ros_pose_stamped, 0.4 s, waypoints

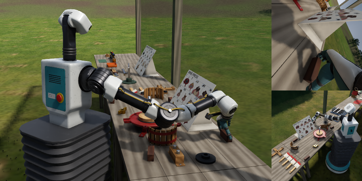R 513 -620 32, 20 -24 -95, 75 66 0, 96, tips 15 -17 121, 21 98 125, 4 98 126, -12 98 122, -28 94 108. Base. Camera -929 -1054 684, 79 55 -28, 57 -82 -1
pose: {position: {x: 0.5128, y: -0.6195, z: 0.0322}, orientation: {x: 0.407, y: 0.900, z: -0.067, w: 0.142}}
gripper: {position: 0.0960}
thumb: {thumb_x: 0.0152, thumb_y: -0.0165, thumb_z: 0.1210}
index: {index_x: 0.0211, index_y: 0.0978, index_z: 0.1254}
middle: {middle_x: 0.0043, middle_y: 0.0977, middle_z: 0.1256}
ring: {ring_x: -0.0125, ring_y: 0.0979, ring_z: 0.1218}
little: {little_x: -0.0279, little_y: 0.0939, little_z: 0.1075}
base: {forward: 0.0000, left: 0.0000, turn_left: 0.000}

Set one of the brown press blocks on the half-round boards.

pose: {position: {x: 0.5130, y: -0.6196, z: 0.0321}, orientation: {x: 0.407, y: 0.900, z: -0.067, w: 0.142}}
gripper: {position: 0.0742}
thumb: {thumb_x: 0.0149, thumb_y: -0.0073, thumb_z: 0.1245}
index: {index_x: 0.0211, index_y: 0.0924, index_z: 0.1256}
middle: {middle_x: 0.0043, middle_y: 0.0923, middle_z: 0.1255}
ring: {ring_x: -0.0125, ring_y: 0.0887, ring_z: 0.1217}
little: {little_x: -0.0277, little_y: 0.0904, little_z: 0.1091}
